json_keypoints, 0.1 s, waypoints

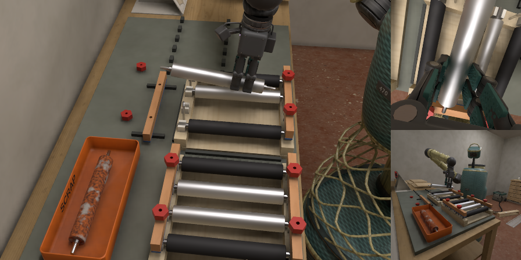R 580 -71 172, 11 -5 -99, -48 -88 -1, 33. Base. Camera 977 692 814, -25 -68 -69, -94 34 0
{"arm": {"points": [566.3, -64.8, 290.8, 592.8, -47.6, 172.0, 567.4, -94.0, 171.4]}, "base": [0.0, 0.0, 0.000]}

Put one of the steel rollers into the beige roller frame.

{"arm": {"points": [558.3, -59.5, 241.5, 581.8, -46.8, 122.6, 561.8, -85.2, 122.4]}, "base": [0.2, 0.0, 0.000]}
